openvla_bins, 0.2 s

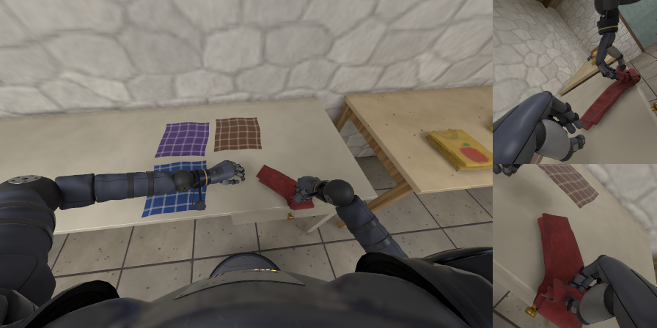R 219 130 661, 2 65 76, -20 -74 64, 7, tips 15 38 123, 21 59 125, 4 61 125, -12 56 122, -28 58 109. L -29 64 664, 48 31 82, -77 60 23, 8, tips 15 -35 124, 21 -58 125, 4 -59 126, -12 -59 122, -28 -61 109. Base. Head -5 55. Camera 1455, 0 -57 -82

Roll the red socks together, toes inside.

129 127 124 102 131 121 0 128 129 128 128 127 128 128 127 129 128 128 128 128 128 128 128 128 128 128 128 128 23 128 128 128 128 128 128 128 128 128 128 128 128 128 128 128 128 128 128 128 128
